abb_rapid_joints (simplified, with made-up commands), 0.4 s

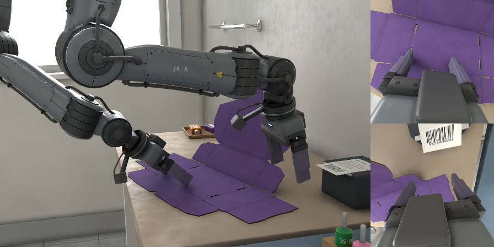R joints -17 -8 15 104 -2 -70 7, 375 -305 884, 27 -1 -96, -38 -92 -10, 94. L joints -15 4 -59 76 44 -16 13, 295 -19 821, 74 -13 -66, -17 -99 0, 94. Torso joints 631. Base. Camera -390 -854 1182, 64 74 -21, 75 -66 -3
T_ROB_R: MoveAbsJ [-16.5,-8.4,15.1,103.8,-1.9,-70.4,7.4], v10, fine, tool0;
T_ROB_R: g_MoveTo 93.6;
T_ROB_L: MoveAbsJ [-15.0,4.2,-58.6,75.8,44.2,-16.1,12.7], v10, fine, tool0;
T_ROB_L: g_MoveTo 94.0;
Set_torso [630.9];
Set_base [0.0,0.0,0.0];

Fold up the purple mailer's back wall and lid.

T_ROB_R: MoveAbsJ [-7.1,-9.1,25.5,100.2,-26.8,-81.3,-11.6], v150, fine, tool0;
T_ROB_L: MoveAbsJ [-14.8,4.0,-58.1,74.3,43.1,-16.8,13.5], v30, fine, tool0;
Set_torso [629.9];
Set_base [0.1,-0.1,0.0];
